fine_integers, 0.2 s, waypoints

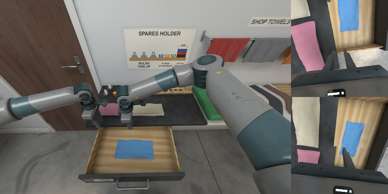R 525 94 849, 7 0 -100, -100 -1 -7, 26. L 537 284 850, 3 0 -100, -100 -1 -3, 34. Base. Head 0 42. Camera 139 3 1433, 74 0 -67, 0 -100 0
52540,9448,84913,-21936,21784,-867,2619,53666,28380,85047,-22131,22005,-387,3423,0,0,0,16,7341

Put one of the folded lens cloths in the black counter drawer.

56182,12494,85458,-21992,21842,-588,2619,56808,31350,85609,-22020,21890,-458,2923,6,-1,-3,13,7341
